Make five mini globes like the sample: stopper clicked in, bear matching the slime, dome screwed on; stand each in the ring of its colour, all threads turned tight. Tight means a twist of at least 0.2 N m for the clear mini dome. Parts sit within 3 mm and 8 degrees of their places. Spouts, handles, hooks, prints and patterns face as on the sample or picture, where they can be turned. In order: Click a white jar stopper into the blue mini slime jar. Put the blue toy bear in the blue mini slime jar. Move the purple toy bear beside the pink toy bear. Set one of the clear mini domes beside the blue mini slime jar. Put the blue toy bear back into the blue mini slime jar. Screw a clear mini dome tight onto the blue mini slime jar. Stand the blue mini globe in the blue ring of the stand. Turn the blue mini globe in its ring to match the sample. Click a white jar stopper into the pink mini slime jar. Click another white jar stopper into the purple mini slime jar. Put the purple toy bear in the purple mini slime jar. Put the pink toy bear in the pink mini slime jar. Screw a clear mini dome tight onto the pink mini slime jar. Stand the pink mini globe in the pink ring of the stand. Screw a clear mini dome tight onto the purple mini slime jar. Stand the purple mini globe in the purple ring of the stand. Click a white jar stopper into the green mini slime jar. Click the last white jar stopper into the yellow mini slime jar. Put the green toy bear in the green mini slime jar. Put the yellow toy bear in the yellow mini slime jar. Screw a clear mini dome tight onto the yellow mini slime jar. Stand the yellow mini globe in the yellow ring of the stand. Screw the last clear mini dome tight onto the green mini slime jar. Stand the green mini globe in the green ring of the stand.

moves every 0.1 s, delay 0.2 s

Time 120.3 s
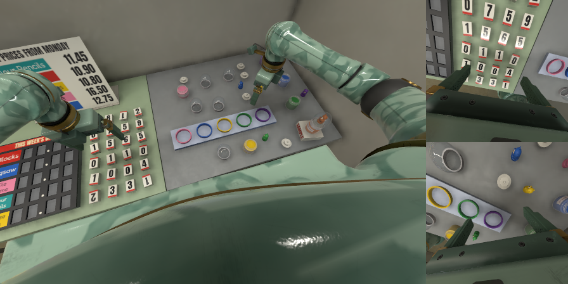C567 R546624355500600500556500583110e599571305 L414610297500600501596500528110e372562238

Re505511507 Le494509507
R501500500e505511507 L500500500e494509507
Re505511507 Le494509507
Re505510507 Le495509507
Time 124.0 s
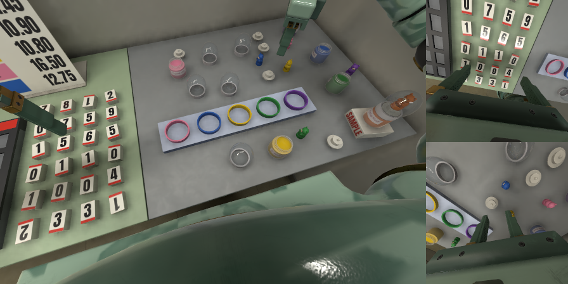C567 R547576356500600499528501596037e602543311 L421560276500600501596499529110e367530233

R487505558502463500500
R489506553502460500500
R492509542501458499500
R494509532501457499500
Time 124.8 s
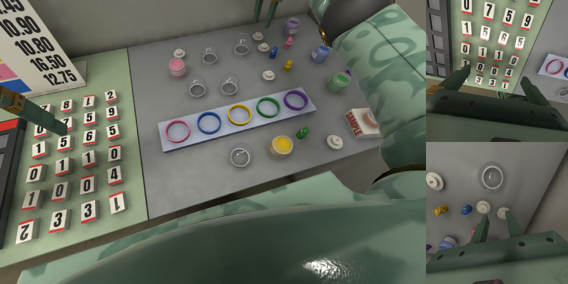C567 R540583393500600499426501567037e559541324 L421560276500600501596499529110e367530233

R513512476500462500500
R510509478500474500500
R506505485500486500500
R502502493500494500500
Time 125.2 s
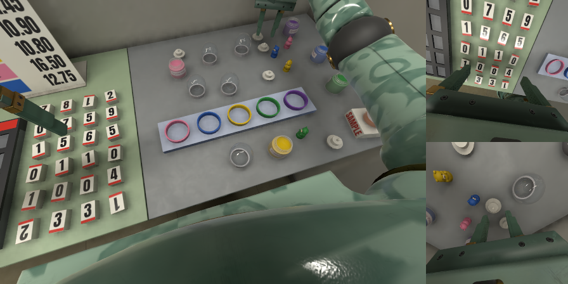C567 R545588386501600500401501513037e569551322 L421560276501600501596499529110e367530233

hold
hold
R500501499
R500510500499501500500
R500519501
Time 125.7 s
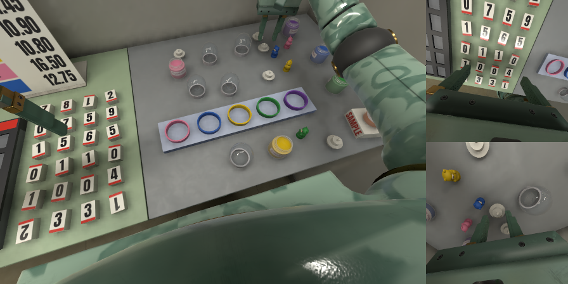C567 R546589383501600500400501504036e574555320 L421560276501600501596499529110e367530233

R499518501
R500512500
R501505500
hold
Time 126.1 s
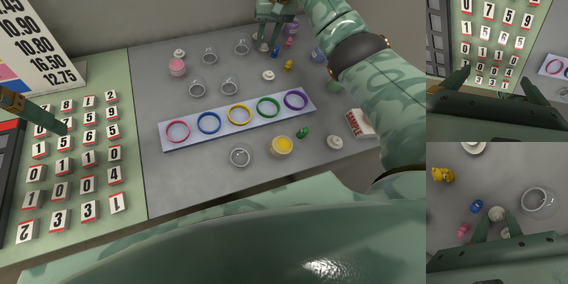C567 R545595383501600499400501505036e573557319 L421560276501600501596499529110e367530233

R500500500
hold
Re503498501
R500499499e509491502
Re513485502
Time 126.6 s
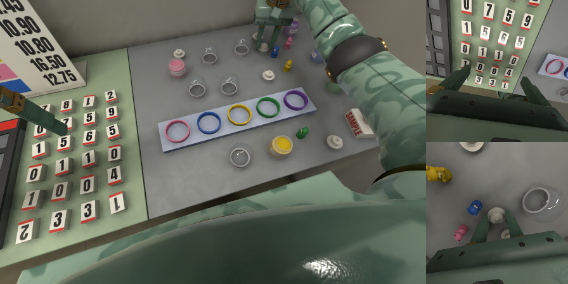C567 R545596384501600499400501505036e572558319 L421560276500600501596499529110e367530233

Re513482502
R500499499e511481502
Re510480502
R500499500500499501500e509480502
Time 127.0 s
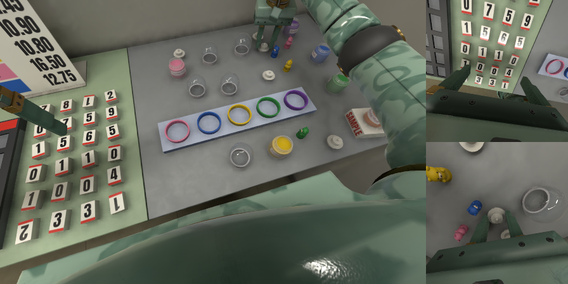C567 R545596384501600500400501505036e577553320 L421560276500600501596499529110e367530233

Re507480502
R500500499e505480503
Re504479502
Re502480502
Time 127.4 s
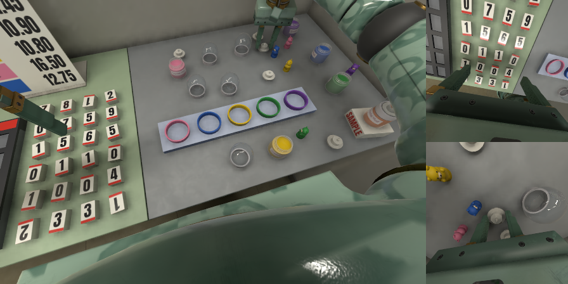C567 R545596384501600500400501504036e580545321 L421560276501600501596499529110e367530233

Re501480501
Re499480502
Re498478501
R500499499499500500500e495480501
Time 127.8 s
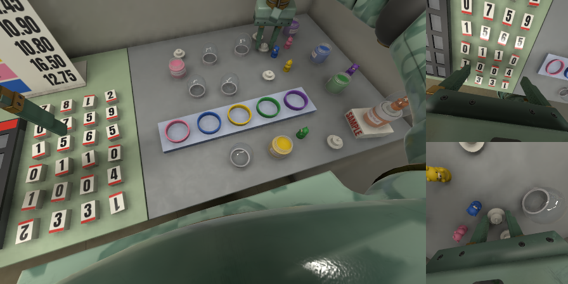C567 R545597384500600500400500504036e581536321 L421560276500600501596499529110e367530233

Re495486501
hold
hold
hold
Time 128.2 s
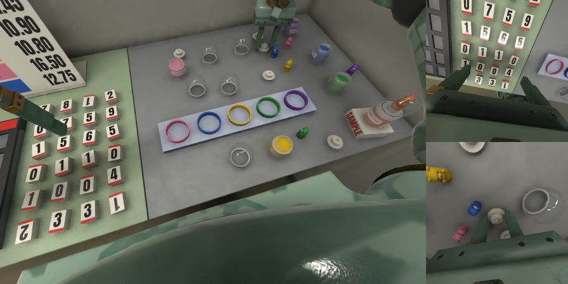C567 R546596384500600499400500505036e580528322 L421560276500600501596499529110e367530233

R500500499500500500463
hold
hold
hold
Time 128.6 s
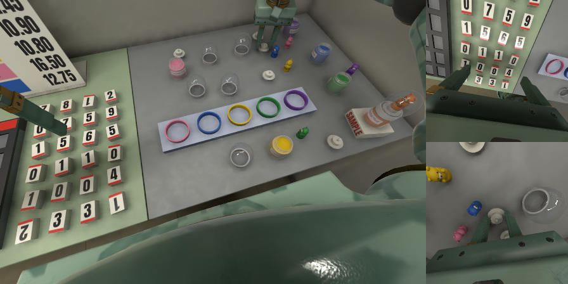C567 R545596384500600499400500505023e580528322 L421560276500600501596499529110e367530233

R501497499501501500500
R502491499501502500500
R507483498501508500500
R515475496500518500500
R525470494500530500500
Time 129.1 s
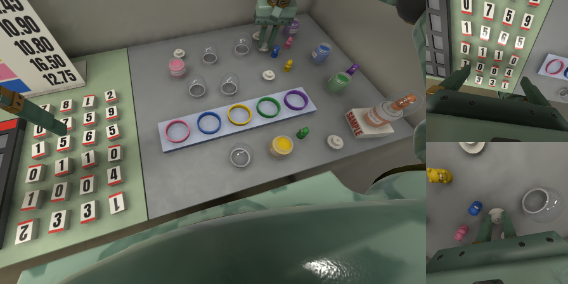C567 R546595383500600500400500506022e581527321 L421560276501600501596499529110e367530233

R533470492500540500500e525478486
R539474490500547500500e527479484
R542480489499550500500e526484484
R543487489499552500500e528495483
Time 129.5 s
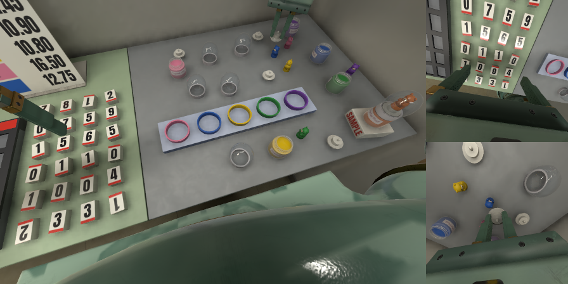C567 R555584381500600501410500544022e589520317 L421560276501600501596499529110e367530233

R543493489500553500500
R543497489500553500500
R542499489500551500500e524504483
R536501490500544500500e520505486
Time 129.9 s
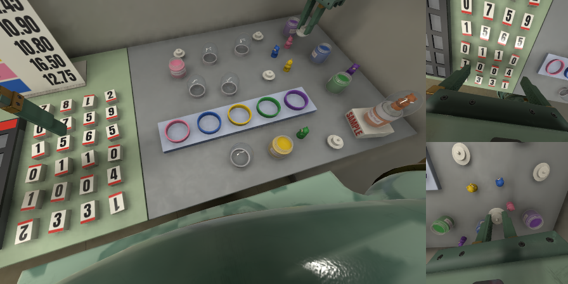C567 R573578377500600500464500593022e601516310 L421560276501600501596499529110e367530233

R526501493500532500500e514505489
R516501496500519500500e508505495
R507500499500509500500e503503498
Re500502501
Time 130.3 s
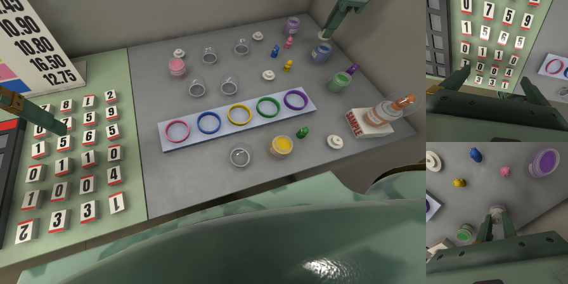C567 R587578373500600501525499597022e609518304 L421560276501600501596499529110e367530233

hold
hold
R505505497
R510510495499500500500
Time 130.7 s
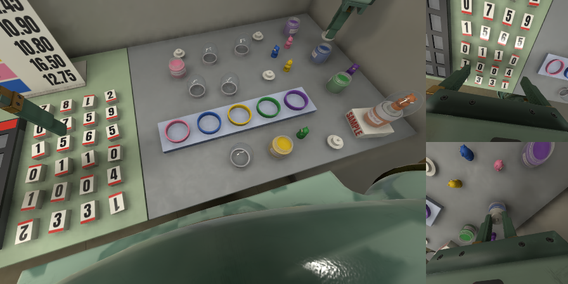C567 R589578373500600500533500594022e610519303 L421560276500600501596499529110e367530233

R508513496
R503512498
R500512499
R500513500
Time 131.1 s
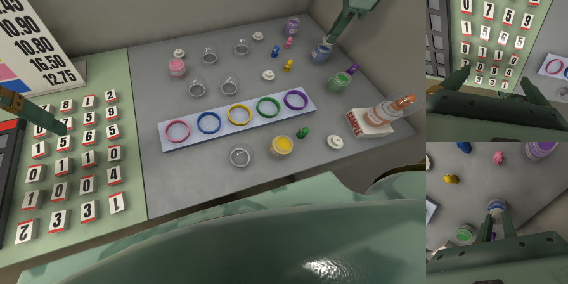C567 R592582372500600499533500594022e611521303 L421560276500600501596499529110e367530233

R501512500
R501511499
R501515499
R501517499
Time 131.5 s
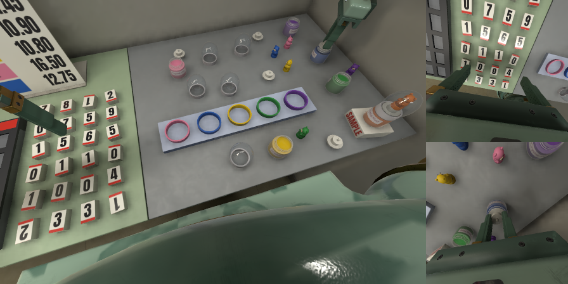C567 R592586372500600500533500594022e612523303 L421560276501600501596499529110e367530233

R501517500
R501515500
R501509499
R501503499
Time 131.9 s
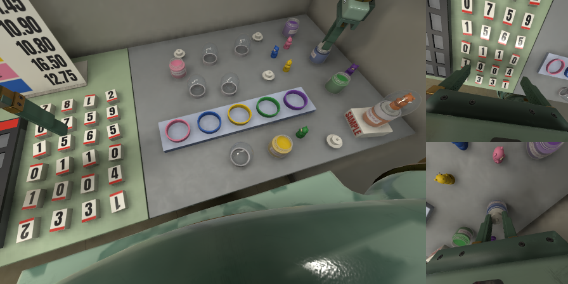C567 R592587373500600500533500594022e612523304 L421560276501600501596499529110e367531234

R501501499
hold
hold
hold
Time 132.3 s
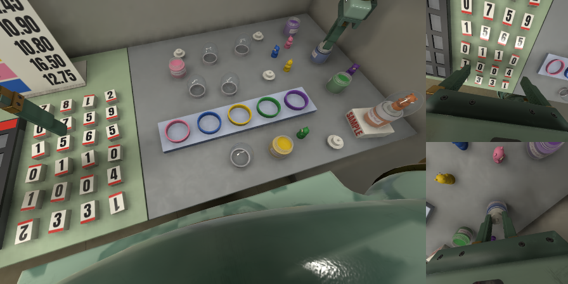C567 R592586372500600500533500594022e612523303 L421560276501600501596499529110e367530233

R500500500500500500500
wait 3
R500500499500500500515
hold
hold
R501500500
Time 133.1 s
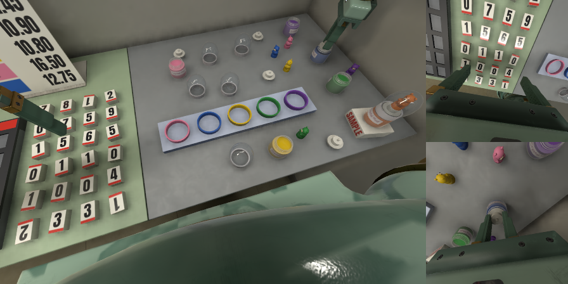C567 R592586372500600500533500594023e612523303 L421560276500600501596499529110e367530233

hold
R500496500
R499491500
R493484500500501500500
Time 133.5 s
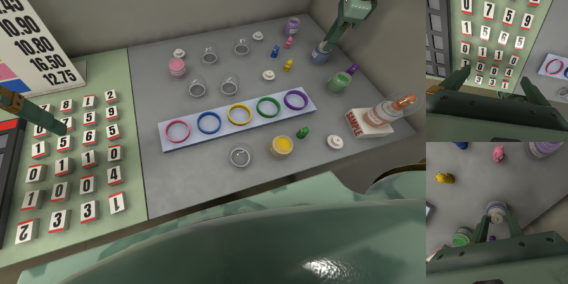C567 R592586372500600500533500594037e612523303 L421560276500600501596499529110e367530233

R485480501500503500500
R472484503500507500500
R460492504500510500500
R452501505500512500500
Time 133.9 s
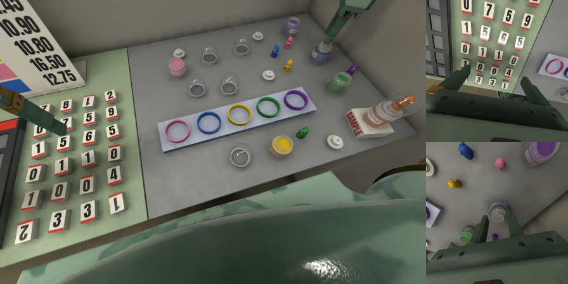C567 R589581372500600500535500594037e611521303 L421560276500600501596499529110e367530233

R449507505500512500500
R451511505500512500500e471495519
R454513505500511500500
R463511503500509501500
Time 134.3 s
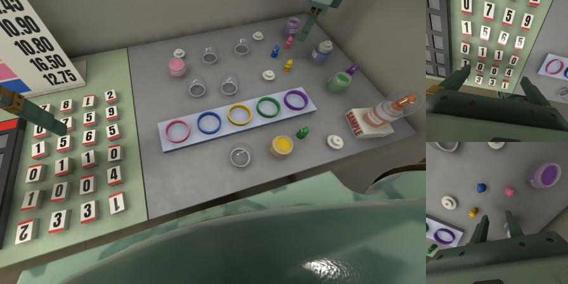C567 R568581375501600500551500586037e602518310 L421560276500600501596499529110e367530233

R475509502500506501500
R488504501
R496501500
hold
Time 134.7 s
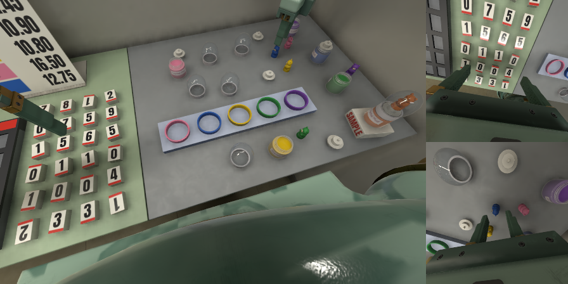C567 R555585376500600499560500580037e592517315 L421560276500600501596499529110e367530233

R500500500500500500500
hold
R500500499500500500505
R501499499
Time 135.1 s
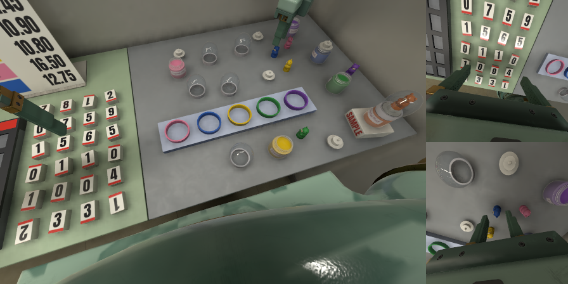C567 R554585376500600500561500579037e591518316 L421560276500600501596499529110e367530233

R501500499
R502508499
R502519498
R502524498
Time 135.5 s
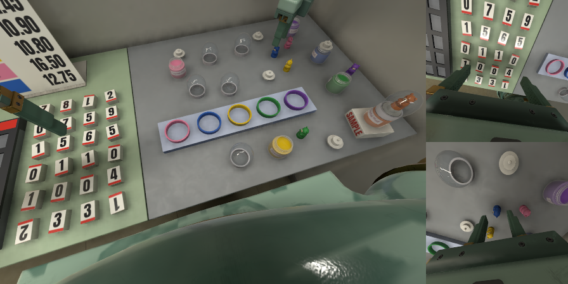C567 R554586376500600500561500579042e592518316 L421560276500600501596499529110e367530233

R501523499
R501517500
R500512500
R500506499
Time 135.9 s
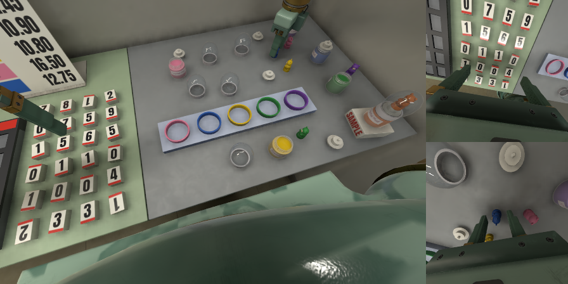C567 R554595376500600499561500579042e592522316 L421560276500600501596499529110e367530233

hold
hold
hold
hold
hold
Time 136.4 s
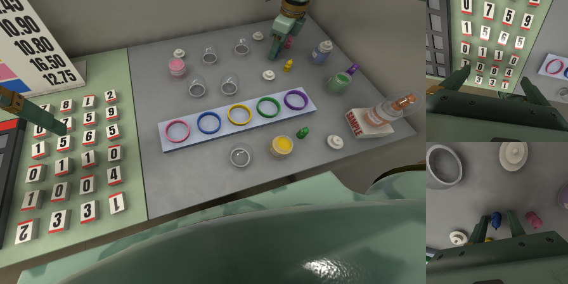C567 R555598376500600500561500579042e592524317 L421560276500600501596499529110e367530233

R500498500
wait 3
R500500499500500500460
R500500499500500500460
R500499499500500500460
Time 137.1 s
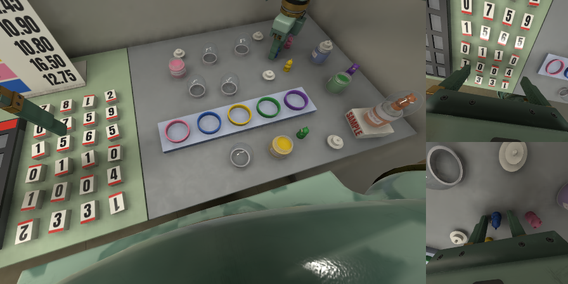C567 R555597376500600500561500579042e592524317 L421560276500600501596499529110e367530233

hold
R501497499501501500500
R503492499501502500500
R509483499500507500500
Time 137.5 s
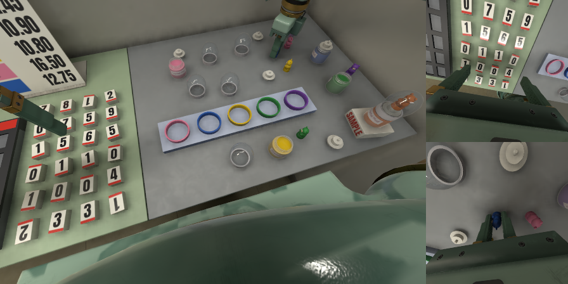C567 R554597376500600499561500579020e592524317 L421560276500600501596499529110e367530233

R521473498500516500500e512484491
R535467497500526500500e521486486
R547466495500535500500e528491481
R555470495499541500500e529497479
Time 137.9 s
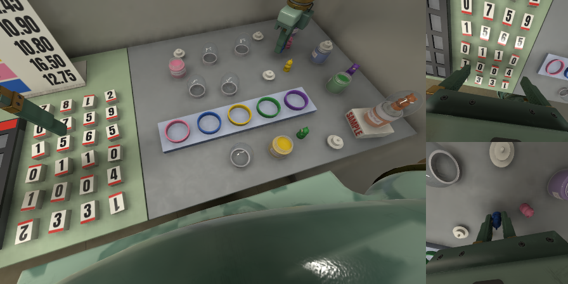C567 R559591375500600500570500572020e595520314 L421560276501600501596499529110e367530233

R558476495499543500500e526500481
R553485495500540500500e521499484
R540493496500530499500e514500488
R525498498500519499500e508504494
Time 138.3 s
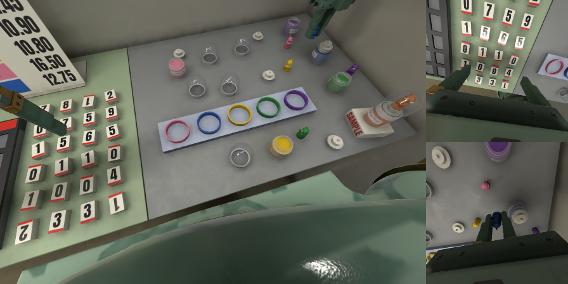C567 R580579373500600500597500524020e607518306 L421560276501600501596499529110e367530233

R511500499500509500500e504502497
Re501500499
hold
hold
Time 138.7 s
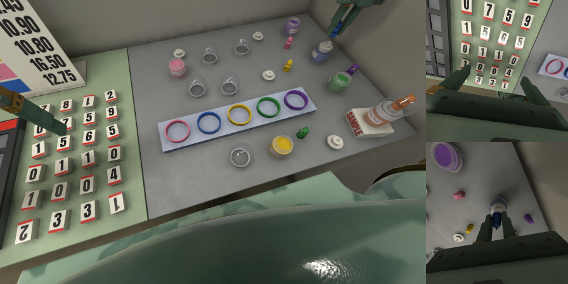C567 R592577372500600500600500493020e611518303 L421560276501600501596499529110e367530233

hold
R501505498
R501511496
R501513496
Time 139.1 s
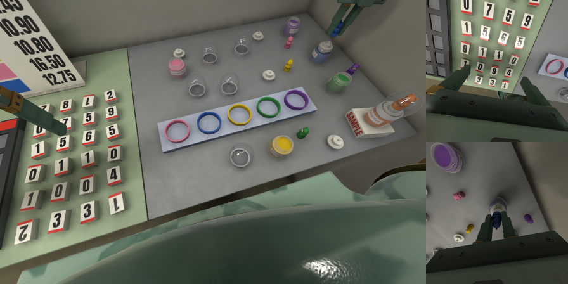C567 R592577372500600500600500493020e611518302 L421560276500600501596499529110e367530233

R500510498
R500506500
R500504500
hold
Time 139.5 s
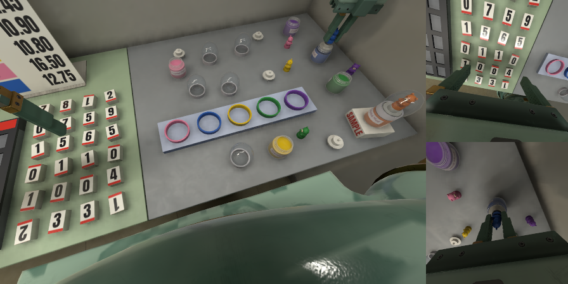C567 R592582371500600500600500493020e612520302 L421560276500600501596499529110e367530233

hold
hold
R500500499500500500522
hold
hold
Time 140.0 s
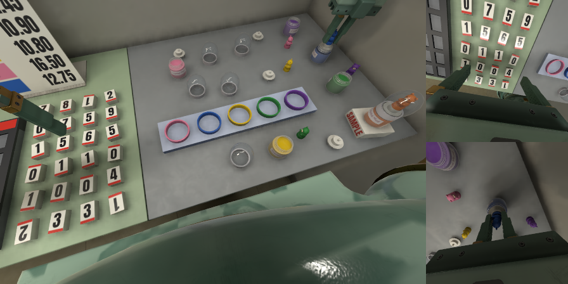C567 R592583371500600500600500493020e612520302 L421560276500600501596499529110e367530233

hold
R500496500
R501490500
R501482499
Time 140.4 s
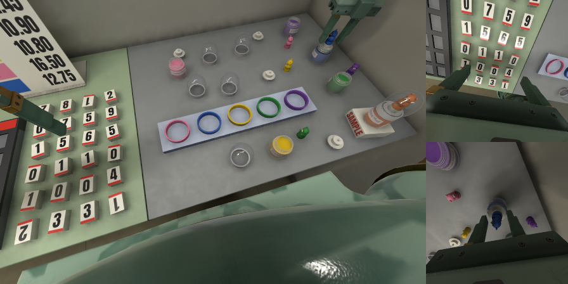C567 R592583371500600500600500493042e612520302 L421560276500600501596499529110e367530233

R501474498500501499500
R503471495499508499500
R507474490499518500500
R513483483500529500500
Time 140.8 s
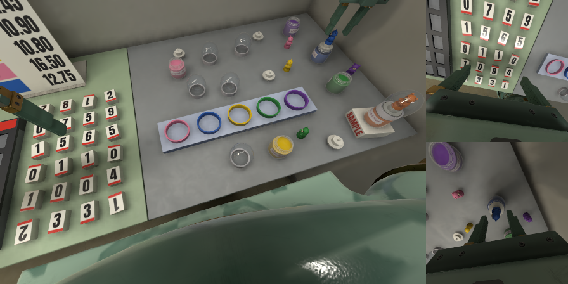C567 R592575371501600500600499492042e612518301 L421560276500600501596499529110e367530233

R518492478500539500500
R521503475500544500500e522512478
R520515475500544500500e522519477
R519524477500542500500e520521478
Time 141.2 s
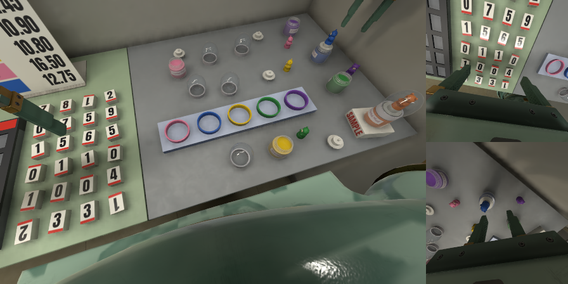C567 R598569364500600500586499448042e617516296 L421560276501600501596499529110e367530233

R517530479500538500500
R514528483500531500500
R510521488500522500500
R506512493500513500500
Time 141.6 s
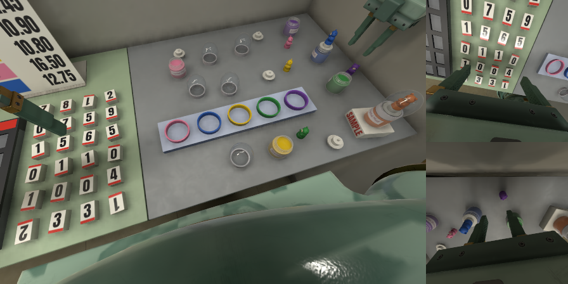C567 R605578356501600500549500413042e625525286 L421560276501600501596499529110e367530233

hold
hold
hold
R503503500500500498500
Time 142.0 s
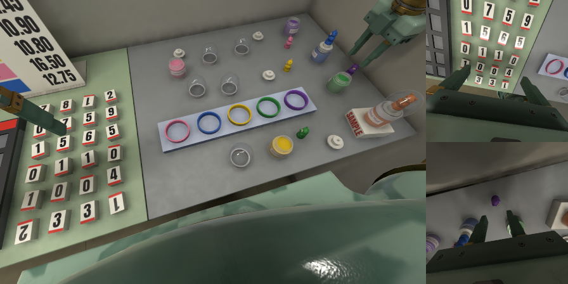C567 R608584352501600500528500404042e628528283 L421560276500600501596499529110e367530233

R506507501501500495500
R509512502503500491500
R511515502504500490500
R510516502503500492500
R508516501501500494500
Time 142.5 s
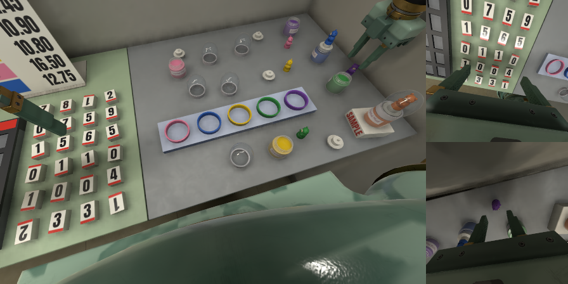C567 R610587353508600501528499404042e627528283 L421560276500600501596499529110e367530233

R505514501
R503513500501500499500
R502510500
R501506500
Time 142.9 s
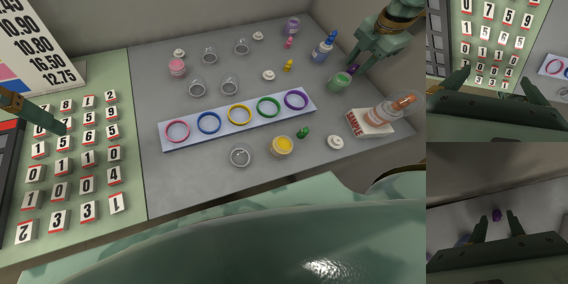C567 R613593353516599503528499404042e627529283 L421560276500600501596499529110e367530233

R500502500
hold
hold
R500500500500500500460
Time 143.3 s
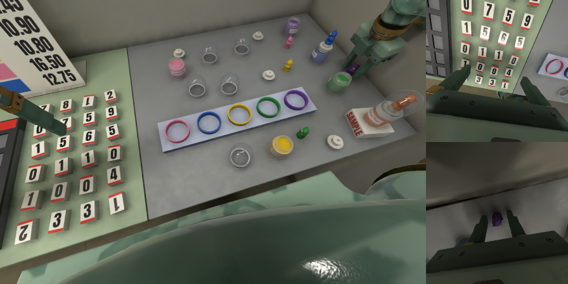C567 R614597354517599504528499404042e627530283 L421560276500600501596499529110e367530233

R500500500500500500460
R500499499500500500460
R500499499500500500490
R500498500500500500490
